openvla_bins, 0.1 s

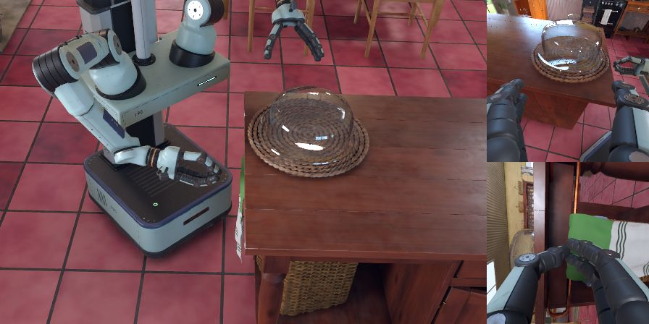R -89 33 1770, 97 24 -1, -17 72 67, 0, tips 0 -7 176, 15 6 177, -15 6 178. L 169 -363 1927, 12 96 -25, -96 5 -27, 152, tips 0 92 177, 15 -91 178, -15 -91 178. Camera 2022, 4 -73 -68

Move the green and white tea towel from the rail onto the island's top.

130 129 130 128 130 129 23 128 121 128 128 134 128 128 134 128 128 128 128 128 128 128 255 128 128 128 128 128 128 128 128 128
